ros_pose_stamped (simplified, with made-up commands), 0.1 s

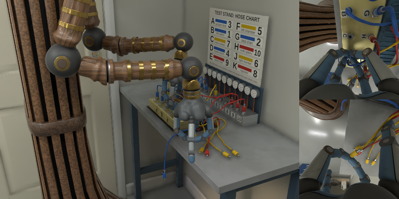R 332 -335 899, 6 -4 -100, 82 -57 7, 0, tips 0 -8 162, 129 0 171, 0 9 162, -115 0 177. L 385 -63 933, -16 1 -99, 70 70 -11, 8, tips 0 14 177, 13 1 178, 0 -14 178, -15 0 178. Camera -202 -1204 1485, 35 86 -38, 92 -39 -3
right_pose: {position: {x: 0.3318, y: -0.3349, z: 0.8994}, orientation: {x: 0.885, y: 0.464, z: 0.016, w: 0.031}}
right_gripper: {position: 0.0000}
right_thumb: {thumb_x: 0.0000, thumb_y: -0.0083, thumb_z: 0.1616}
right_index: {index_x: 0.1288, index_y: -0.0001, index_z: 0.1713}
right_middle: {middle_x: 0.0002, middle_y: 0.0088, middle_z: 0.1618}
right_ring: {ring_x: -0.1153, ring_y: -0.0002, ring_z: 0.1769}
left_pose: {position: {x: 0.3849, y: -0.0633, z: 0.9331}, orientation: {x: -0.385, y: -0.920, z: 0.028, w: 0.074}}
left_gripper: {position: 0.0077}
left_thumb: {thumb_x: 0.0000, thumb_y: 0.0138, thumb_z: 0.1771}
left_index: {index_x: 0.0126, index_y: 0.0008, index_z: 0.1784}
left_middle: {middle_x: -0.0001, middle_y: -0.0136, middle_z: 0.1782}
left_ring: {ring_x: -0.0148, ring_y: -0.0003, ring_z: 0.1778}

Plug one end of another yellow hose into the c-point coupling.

right_pose: {position: {x: 0.3316, y: -0.3346, z: 0.8998}, orientation: {x: 0.885, y: 0.464, z: 0.016, w: 0.031}}
right_thumb: {thumb_x: 0.0000, thumb_y: 0.0080, thumb_z: 0.1464}
right_index: {index_x: 0.1296, index_y: -0.0002, index_z: 0.1703}
right_middle: {middle_x: 0.0001, middle_y: -0.0167, middle_z: 0.1370}
right_ring: {ring_x: -0.1163, ring_y: -0.0002, ring_z: 0.1767}
left_pose: {position: {x: 0.3852, y: -0.0636, z: 0.9352}, orientation: {x: -0.385, y: -0.920, z: 0.027, w: 0.073}}
left_gripper: {position: 0.0000}
left_thumb: {thumb_x: 0.0000, thumb_y: -0.0116, thumb_z: 0.1589}
left_index: {index_x: -0.0285, index_y: 0.0005, index_z: 0.1444}
left_middle: {middle_x: -0.0002, middle_y: 0.0273, middle_z: 0.1453}
left_ring: {ring_x: 0.0251, ring_y: -0.0003, ring_z: 0.1458}
